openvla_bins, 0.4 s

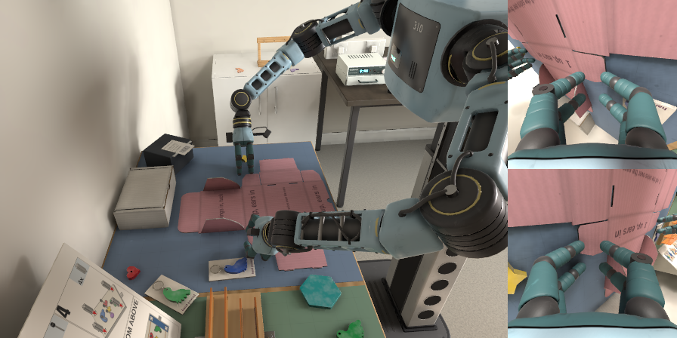R -28 4 1127, 7 100 -5, 6 -6 -100, 20, tips 19 -18 131, 19 18 131, -19 18 131, -19 -18 131. L 4 172 884, -30 24 92, -12 95 -29, 20, tips 19 18 131, 19 -18 131, -19 -18 131, -19 18 131. Base. Camera 690, -2 -81 -59

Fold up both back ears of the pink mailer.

128 122 121 125 128 128 46 128 129 128 128 128 128 128 128 128 128 128 128 128 119 125 131 130 127 21 128 127 128 128 128 128 128 128 128 128 128 128 128 128 128
